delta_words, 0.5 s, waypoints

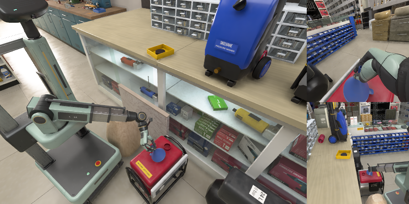R -36 942 575, 64 70 -31, -44 0 -90, 3, tips 14 35 124, 20 50 125, 3 57 125, -13 49 122. Camera 1437, -3 67 74, 100 4 0

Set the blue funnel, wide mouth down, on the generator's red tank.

R right 1 down 8 tipleft 8 close 3t497510497i500499500m501491496r500501500
